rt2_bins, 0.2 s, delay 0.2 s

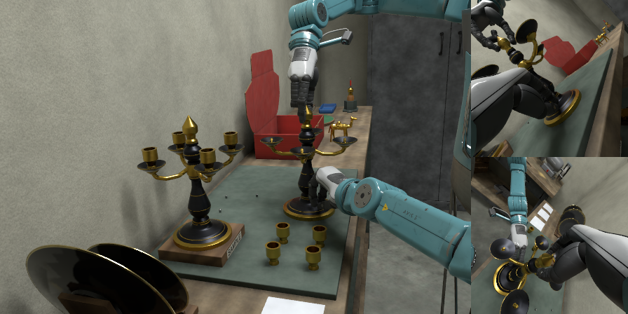R 436 -16 234, 0 -1 -100, 9 100 -1, 17, tips 15 24 124, 15 70 126, 6 43 74. L 404 20 48, 41 -49 -77, -49 59 -64, 0, tips 15 -41 124, 22 -51 125, 4 -49 125. Camera 288 810 408, 34 -89 -30, -94 -33 -8

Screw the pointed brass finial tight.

0 128 128 128 128 129 210 209 128 128 128 128 128 128 128 128 128 128 128 128 128 128 128 255 128 128 128 128 128 128 128 128 128
